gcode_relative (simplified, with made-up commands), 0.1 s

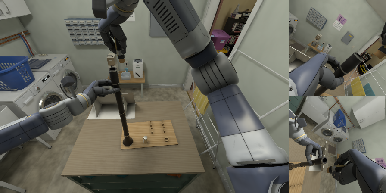R 533 47 687, 28 -19 -94, 54 84 -1, 15, tips 15 32 124, 22 62 126, 4 61 125, -13 56 122, -27 58 109. L 540 89 520, 34 -91 -26, -94 -35 0, 23, tips 16 -26 124, 24 -63 125, 7 -64 125, -10 -43 56, -22 -42 51. Base. Head -5 42. Camera 118 -6 836, 74 -7 -67, -9 -100 0

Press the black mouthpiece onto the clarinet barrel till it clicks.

T1 G91 G1 X0.3 Y10.8 Z-4.7 A-0.2 B0.3 C-1.5 S0.1
T2 G91 G1 X0.0 Y0.0 Z0.0 A0.0 B0.0 C0.0 S7.8
